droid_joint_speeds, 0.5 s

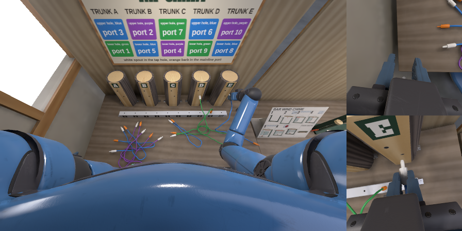R joints 27 16 99 14 -85 -24, 594 -411 1070, 54 1 -84, 1 -100 0, 14. L joints 87 -6 130 30 -106 -90, 205 549 1092, 50 22 -84, -19 -92 -35, 35. Torso joints 831. Base. Head 0 62. Camera 95 0 1738, 47 0 -88, 0 -100 0

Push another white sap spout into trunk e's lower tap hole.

[-0.03, -0.01, -0.31, -0.01, 0.33, -0.05, 1.00, 0.00, 0.00, 0.00, 0.00, 0.00, 0.00, 0.62, 0.000, 0.000, 0.000, 0.000, 0.00, 0.00]
